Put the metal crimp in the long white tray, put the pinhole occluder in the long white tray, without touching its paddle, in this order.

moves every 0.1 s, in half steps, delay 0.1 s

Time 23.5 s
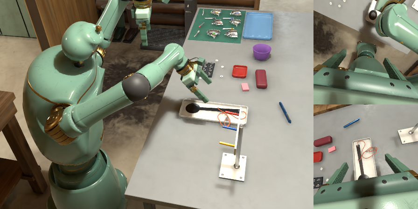C541 R537727526563577487479500402110e471672471 L478672549500600500493500400110e456648611

done
